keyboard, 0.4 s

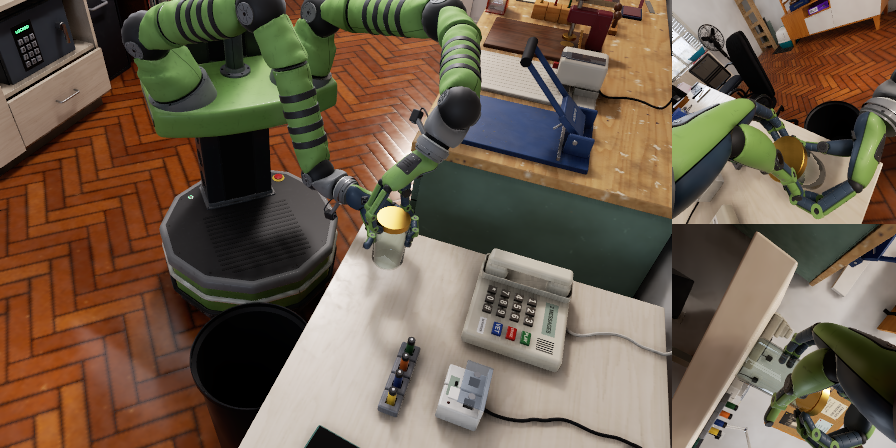R 138 805 829, 19 0 -98, 98 0 19, 73, tips 14 -3 145, 23 84 145, 6 85 145. L 149 750 843, 0 100 -1, 83 1 56, 70, tips 14 1 146, 23 -84 144, 6 -85 144. Camera 1621, 3 68 74, 100 -4 0

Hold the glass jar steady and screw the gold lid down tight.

R> z7 thumb -1 -12 -2 index 1 11 1 middle 0 8 1 L> z7 thumb 1 13 -2 index 1 -10 1 middle 0 -8 1
